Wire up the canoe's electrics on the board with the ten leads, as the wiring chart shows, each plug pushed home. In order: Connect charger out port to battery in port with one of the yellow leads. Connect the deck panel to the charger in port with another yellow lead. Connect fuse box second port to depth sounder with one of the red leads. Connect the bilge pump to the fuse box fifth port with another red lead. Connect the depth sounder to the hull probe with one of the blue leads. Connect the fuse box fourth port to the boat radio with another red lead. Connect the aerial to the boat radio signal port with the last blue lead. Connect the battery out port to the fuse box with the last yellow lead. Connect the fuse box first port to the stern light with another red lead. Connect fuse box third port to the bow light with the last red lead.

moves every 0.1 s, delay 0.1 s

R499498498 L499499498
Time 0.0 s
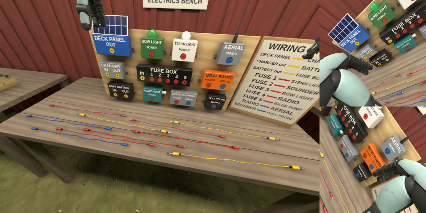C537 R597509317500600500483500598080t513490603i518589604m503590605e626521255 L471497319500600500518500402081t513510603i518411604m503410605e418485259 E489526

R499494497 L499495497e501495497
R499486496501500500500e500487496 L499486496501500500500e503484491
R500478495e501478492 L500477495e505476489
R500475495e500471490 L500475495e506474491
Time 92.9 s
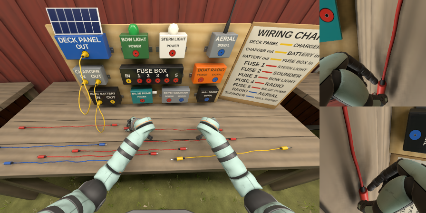C544 R584632348570571492512500599011t513522604i513556606m505537562e580614263 L455633352429571497505500400011t513478604i513444605m505464563e444614271 E500536

R500500499
hold
R500500499 Lt501494499i501506499m500500498
Ri500501500 Lt501488497i501511497m500500497
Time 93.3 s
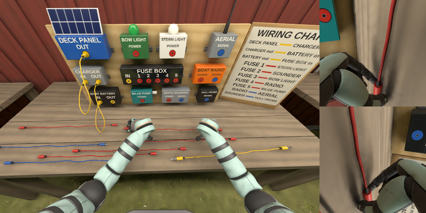C544 R584633349570571492511500599011t512522604i513556605m505537562e580615263 L455634352429571497505500400011t512477604i513444605m505464563e444614271 E500536

Rt500502500i500497500 Lt502483495i502516495
R500499500t500505500i500495500 L500499499t502485495i503515495m500500497
R499498500i500494500 L500498500i503515495m500500497
Rt501504500i501493500 Lt502487495
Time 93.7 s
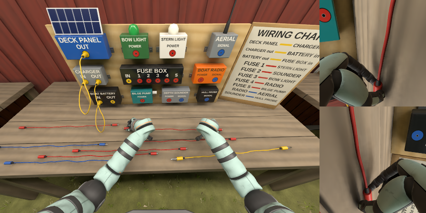C544 R584633349570571492511500599009t512524604i512555606m505536562e580614263 L455634352429571497505500400002t513470603i513449604m505464560e444614271 E500536

Rt500504500i501493500 Lt502485495i502515494m500500497
R500498499t500504500
Rt501506498i502491497 L500499499i502516494m500500497
R499495499500499500500t502513495i503485493m501500497 L501496499500502500500
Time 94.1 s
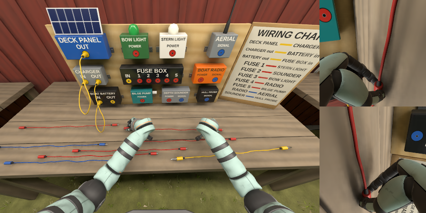C544 R584633349570571492511500599004t512527605i513551607m505536562e580614263 L455633352429571497505500400002t513470603i515450604m505463556e444613271 E500536

R498491499500497500500t501511496i502488495 L502492499500503500500
R496486499500494500500t501509497i501492497 L503486499500505499500t502487496i499513495m500499498
R494481499500492500500m500500497 L505480498500507499500t502493498i498507497
R491477498500490500500e509496502 L506476497500510500500t502495498i498505498e492499503
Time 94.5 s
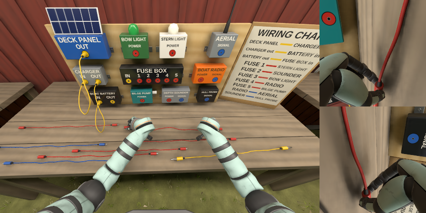C544 R583630349570571495506500600003t513527604i514549605m506537560e581614262 L456630352430571500500500400002t512471603i515450605m505463554e443614271 E500536

R487476498500487500500m500500497 L506473497500512500500t502494498e489498504
R481477499499485500500t501510497i501490497m500500497 L506472497500514500500e489498504
R477480498499484501500t501509497i501491497 L507471496499515499500e486496506
R473482498500483501500m500500498 L506472496499516499500i501506498e483494508
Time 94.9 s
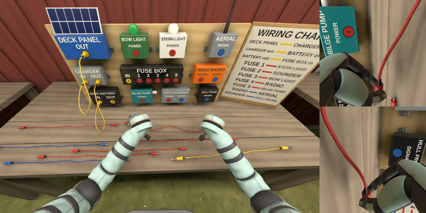C544 R577621349570571508488501599003t513528604i514549606m506537556e584613263 L459619352431571513482500402003t514471603i513449604m505462553e439613272 E500536

R471483498500482501500t501510497m500500498 L506472496499517500500t500491498i501508498e484494508
R471483498499482501500m500501498 L507472495499517500500t500494498i501506498e488494507
R471483498499482501500t501512497i502488496 L507472495500516499500
R471483498500482501500t501514496i502486495 L506471496500516499500
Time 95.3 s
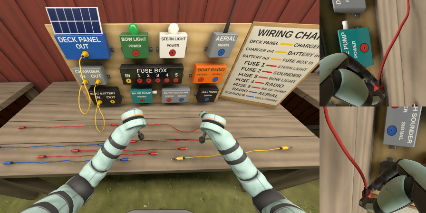C544 R565614349564572526461501592003t513528604i513549606m506537554e586611264 L462608351437572529457499410003t514471604i513449605m505462553e433611275 E500536

R471484497500482501500t501512497i502488496 L506472495499517499500t500493498i501507498
R472483498499482501500t502514495i503487495 L506472495499517499500
R472483498499482501500t502516494i503484493 L506472496500516500500t500492498i501508498
R472483498500482501500t502517493i503482492 L506472496500517500500t500493498i501507498
